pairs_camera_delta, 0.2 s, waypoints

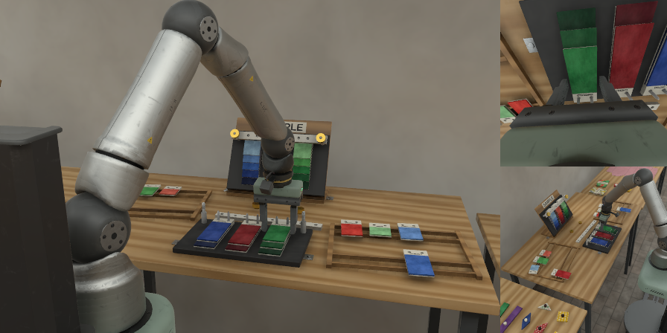R 70 149 1245, 3 93 37, -96 -7 25, 60. Base. Camera 533, -1 -96 -28

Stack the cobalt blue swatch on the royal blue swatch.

position x=+0 y=-3 z=-1 rotation rx=+0.1 ry=+0.0 rz=-0.1 grip=+6 | base forward=+0 left=+0 turn_left=+0.0
